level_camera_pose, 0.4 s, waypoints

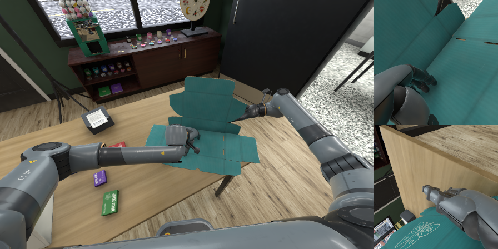R 204 467 493, -94 -35 -6, -35 91 23, 28, tips 71 87 86, 31 127 110, 6 136 117, -20 125 113. L 23 602 365, -2 100 -2, -50 -3 -87, 96, tips 17 13 122, 29 -106 123, 6 -105 125, -18 -107 121. Base. Head -6 50. Camera 622, 0 77 64, 100 0 0
R551617373406465494465591523028t500500500i500500500m500500500r500500500 L506650341498600498450497413096t500500500i500500500m500500500r500500500 B500500500 E500500

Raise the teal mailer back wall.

R549620365406468490466591525028r500501500 L505653341496600494450493413096i500501500m500502502
